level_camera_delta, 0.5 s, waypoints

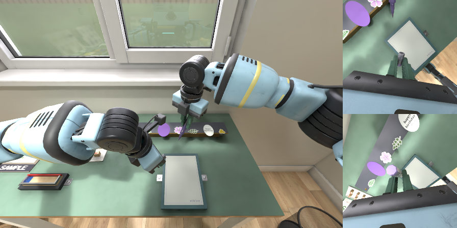R 56 342 351, -4 100 3, 77 5 -64, 14. L -40 383 223, 31 92 22, 57 1 -82, 13. Base. Camera 500, 0 64 77, 100 0 0

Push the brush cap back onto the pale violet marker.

R499495446455526540486 L507497505500500500487 B500500500
